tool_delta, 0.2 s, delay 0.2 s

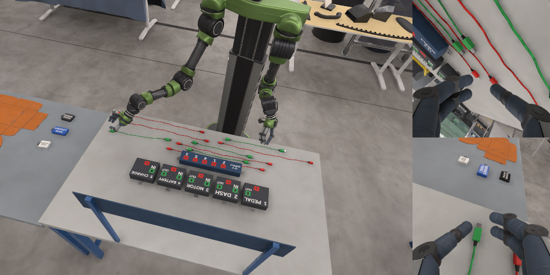R -482 1120 974, -79 60 11, -9 -30 95, 25, tips 0 -22 145, 12 20 147, -12 20 147. L 448 1105 885, -17 72 -68, 79 51 34, 25, tips 0 22 146, 12 -20 146, -12 -20 146. Base. Camera 1203, 6 78 63, 100 -8 0

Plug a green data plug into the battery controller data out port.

R494498505500500500501t500500500i500500500m500500500 L500500500500500500501t500500500i500500500m500500500
